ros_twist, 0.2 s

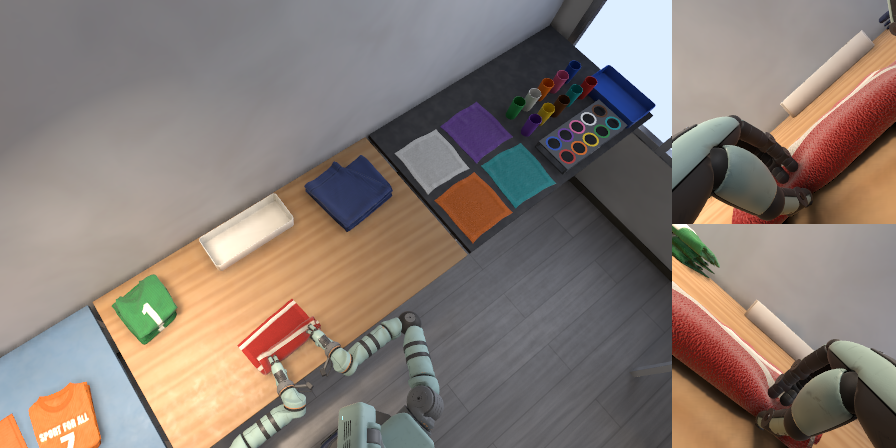R 589 -87 801, 52 10 -85, 85 -3 52, 16, tips 14 25 106, 18 52 107, 3 55 106. L 585 78 802, 52 -12 -84, -85 1 -53, 17, tips 14 -24 105, 18 -54 106, 3 -53 106. Base. Camera 329 121 2662, 28 -28 -92, -62 -79 5

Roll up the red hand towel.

right_twist: {linear: {x: 0.000, y: 0.000, z: 0.000}, angular: {x: 0.00, y: 0.00, z: 0.00}}
right_gripper: {position: 0.000}
right_thumb: {thumb_x: 0.003, thumb_y: 0.019, thumb_z: -0.004}
right_index: {index_x: 0.000, index_y: -0.009, index_z: -0.001}
right_middle: {middle_x: 0.000, middle_y: -0.006, middle_z: -0.002}
left_twist: {linear: {x: 0.009, y: 0.000, z: 0.003}, angular: {x: -0.01, y: 0.01, z: 0.00}}
left_gripper: {position: 0.000}
left_thumb: {thumb_x: 0.000, thumb_y: 0.019, thumb_z: 0.000}
left_index: {index_x: 0.000, index_y: 0.013, index_z: -0.001}
left_middle: {middle_x: 0.000, middle_y: 0.012, middle_z: 0.000}
cmd_vel: {linear: {x: 0.000, y: 0.000}, angular: {z: 0.00}}
